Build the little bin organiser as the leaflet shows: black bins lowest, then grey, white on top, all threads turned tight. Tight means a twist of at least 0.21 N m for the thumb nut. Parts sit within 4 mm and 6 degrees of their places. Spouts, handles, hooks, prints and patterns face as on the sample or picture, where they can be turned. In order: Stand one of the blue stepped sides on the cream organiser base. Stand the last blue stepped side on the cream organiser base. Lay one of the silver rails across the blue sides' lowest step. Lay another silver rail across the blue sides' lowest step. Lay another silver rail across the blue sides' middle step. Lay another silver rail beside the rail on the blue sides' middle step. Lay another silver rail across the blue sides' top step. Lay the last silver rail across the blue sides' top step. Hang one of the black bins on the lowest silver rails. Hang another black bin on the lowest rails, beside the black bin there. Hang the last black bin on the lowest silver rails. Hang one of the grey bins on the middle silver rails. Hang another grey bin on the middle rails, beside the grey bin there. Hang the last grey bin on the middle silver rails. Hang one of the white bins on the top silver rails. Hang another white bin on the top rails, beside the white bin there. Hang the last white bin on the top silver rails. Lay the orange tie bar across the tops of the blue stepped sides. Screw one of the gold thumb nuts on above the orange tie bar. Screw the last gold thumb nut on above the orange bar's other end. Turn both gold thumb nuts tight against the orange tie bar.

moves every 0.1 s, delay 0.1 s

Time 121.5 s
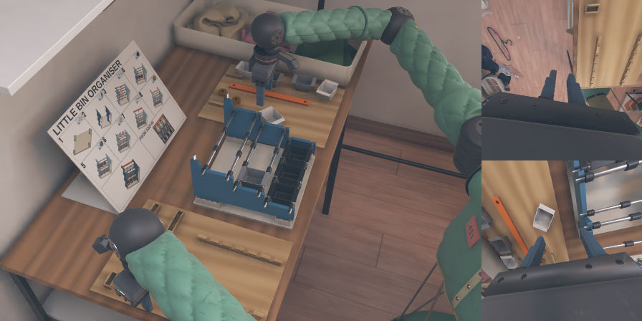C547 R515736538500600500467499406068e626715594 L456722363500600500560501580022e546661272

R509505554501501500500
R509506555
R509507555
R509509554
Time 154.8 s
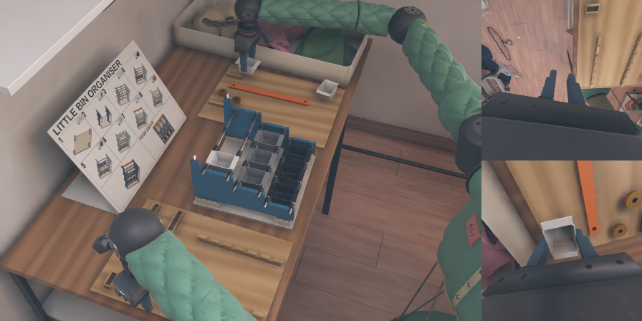C547 R503759602500600500456500410051e629716595 L456722363500600499560501580022e546660272

R496464458500498500500
R496466455
R496467452500498500500
R496469453500498500500
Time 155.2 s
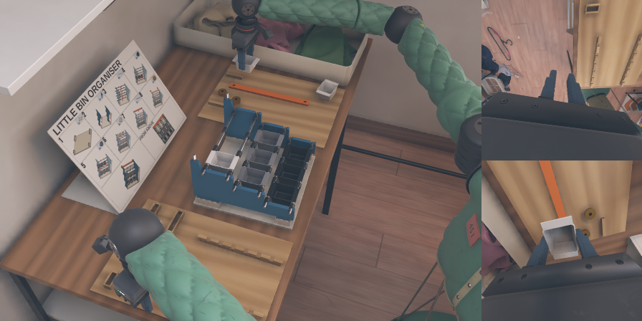C547 R501745584500600500458500409051e625715594 L456722363500600499560501580022e546660272

R495469452
R495471450499498500500
R496472451e473496494 Le494503507
R496472450500498500500
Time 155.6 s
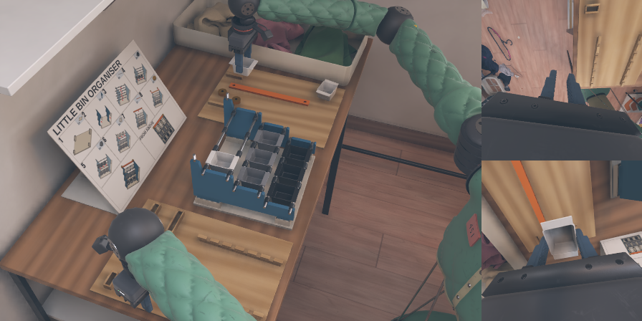C547 R499734564500600500460500408051e617714592 L456722363500600499560501580022e546660272

R496472449500498500500
R495476448500498500500
R495477447500498500500
R495478448499498500500
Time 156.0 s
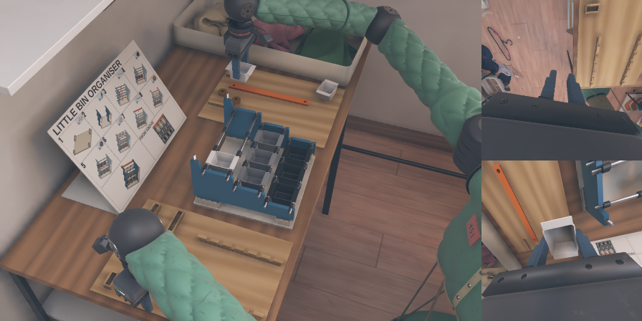C547 R497724542500600500463500407051e605713589 L456722363500600499560501580022e546660272

R496480449499498500500e464496487
R496482447500498500500e464494486
R495484446500498500500e464493485
R495488444500498500500e465488484
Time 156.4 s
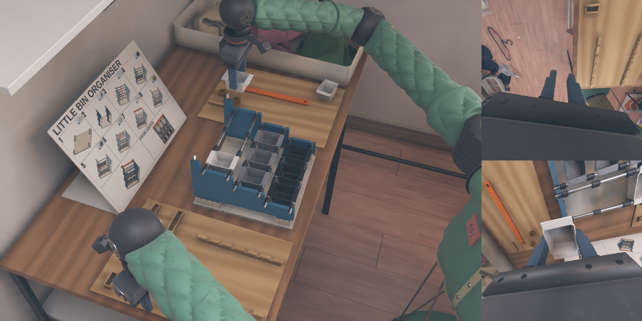C547 R494717520500600500465500406051e592710584 L456722363500600499560501580022e546660272

R495494445500498500500e466488483
R495503446500498500500e467495483
R495513449499498500500
R497524461
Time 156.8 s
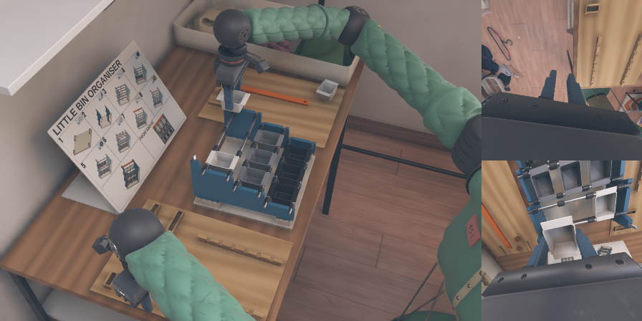C547 R492718498500600500468500405051e580707578 L456722363500600500560501580022e546660272

R499531473499499500500
R500530486
R501524494
R501517498
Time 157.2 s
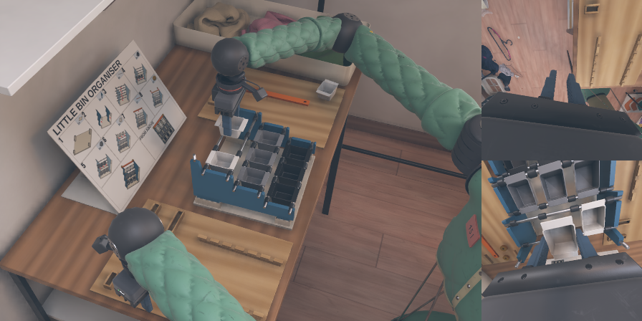C547 R491730491500600499469499405051e578711576 L456722363500600499560501580022e546660272

R501512498
R501506499
hold
hold
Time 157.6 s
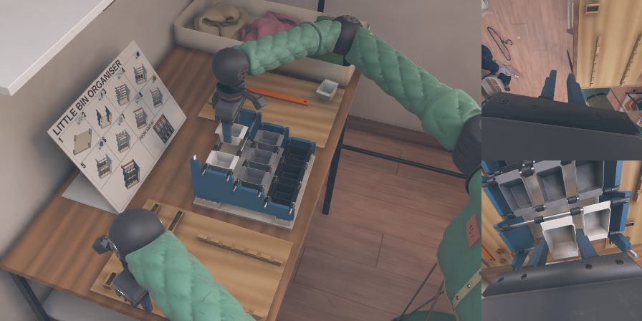C547 R491734491500600499469499405051e578713577 L456722363500600500560501580022e546660272

hold
R501505499501500500500
R500512499
R500518499e498506499
R501518499e498506499
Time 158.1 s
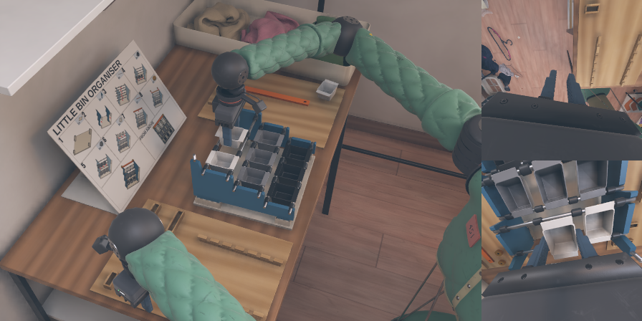C547 R491739491500600500469500405051e579714577 L456722363500600500560501580022e546660272

R502514499e499505499
R501509499500500500511
hold
R501500499
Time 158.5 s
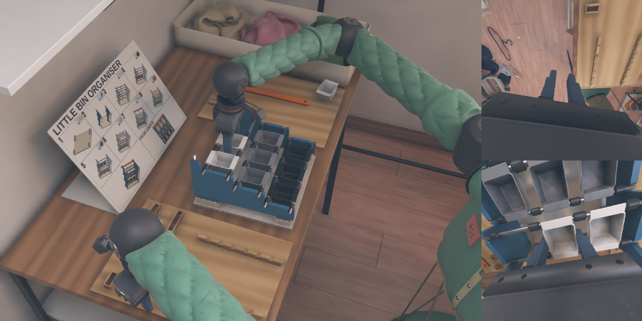C547 R491744491500600500469500405062e579715578 L456722363500600499560501580022e546660272

hold
hold
hold
R501487499
R503477501500499500500
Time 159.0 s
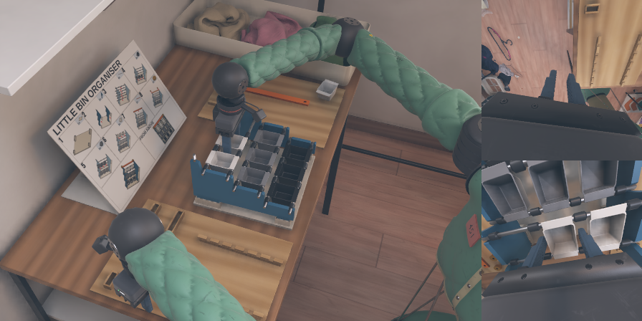C547 R491744491500600500469500405062e579715578 L456722363500600499560501580022e546660272

R513474512500494500500
R525479526500488500500
R534487537500484500500
R538494541500482500500
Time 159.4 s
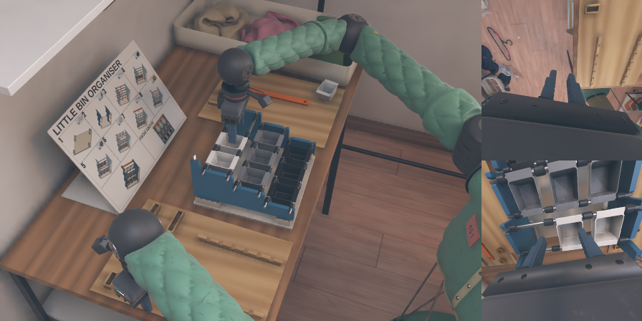C547 R498735499500600500480500402062e590713583 L456722363500600500560501580022e546660272

R539500542501481500500
R540502543501480500506
R540503542500480500500
R540504542500481500500
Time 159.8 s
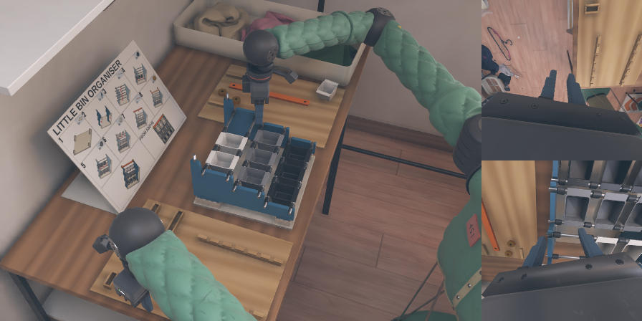C547 R514736517500600500508500400068e614714592 L456722363500600500560501580022e546660272

R539506542500481500500
R540507542500481500500
R539507541501482499500
R539508543501481500500
